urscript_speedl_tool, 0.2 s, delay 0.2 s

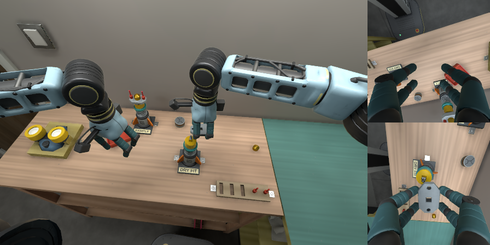R 54 440 313, 1 100 0, -2 0 100, 36, tips 19 -25 130, 19 27 131, -19 26 131, -19 -26 131. L -182 427 249, 0 100 0, -93 0 38, 46, tips 19 31 131, 19 -31 131, -19 -31 131, -19 31 131. Base. Camera 1482, 0 79 61, 100 0 0

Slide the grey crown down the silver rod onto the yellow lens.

speedl(in_tool([0.007, 0.000, 0.029, 0.00, -0.01, 0.04]), a=5) # right
rq_move(207) # right
set_thumb([0.000, 0.000, 0.000]) # right
set_index([0.000, 0.000, 0.000]) # right
set_middle([0.000, 0.000, 0.000]) # right
set_ring([0.000, 0.000, 0.000]) # right
speedl(in_tool([0.000, 0.000, 0.000, 0.00, 0.00, 0.00]), a=5) # left
rq_move(151) # left
set_thumb([0.000, 0.000, 0.000]) # left
set_index([0.000, 0.000, 0.000]) # left
set_middle([0.000, 0.000, 0.000]) # left
set_ring([0.000, 0.000, 0.000]) # left
set_base([0.000, 0.000, 0.00])
